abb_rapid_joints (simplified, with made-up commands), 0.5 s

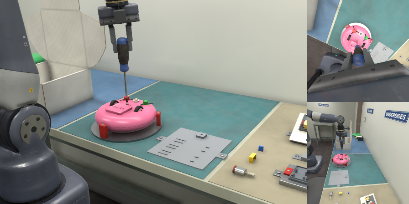R joints 0 8 84 -1 85 -47, 427 -3 252, 5 -1 -100, 73 -68 4, 33. Torso joints 398. Base. Camera -317 -677 464, 74 57 -36, 59 -80 -5
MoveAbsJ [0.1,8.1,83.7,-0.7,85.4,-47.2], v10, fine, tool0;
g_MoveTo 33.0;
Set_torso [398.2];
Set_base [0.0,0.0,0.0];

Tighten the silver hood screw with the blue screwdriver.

MoveAbsJ [2.0,7.8,84.0,2.5,86.1,-116.0], v30, fine, tool0;
g_MoveTo 23.7;
Set_base [0.0,-0.1,0.0];
